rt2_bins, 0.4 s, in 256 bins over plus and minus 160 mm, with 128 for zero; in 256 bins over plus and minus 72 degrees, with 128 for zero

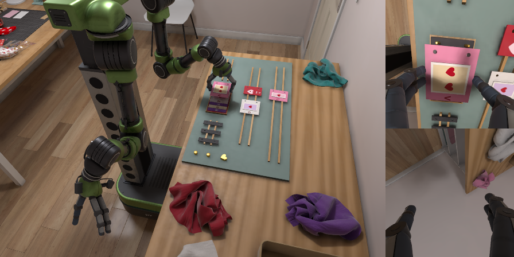R 119 -687 160, 16 -74 -65, 90 -16 41, 126, tips 0 -75 146, 12 74 147, -12 74 147. L 389 120 75, -2 1 -100, 100 0 -2, 85, tips 0 51 145, 12 -52 147, -12 -51 146. Base. Camera 542 -955 985, -19 64 -74, 97 24 -4

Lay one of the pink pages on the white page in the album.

0 128 128 128 128 128 128 0 128 128 128 128 128 128 128 128 128 128 134 124 129 128 128 112 128 128 128 128 128 128 128 128 128 128 128 128
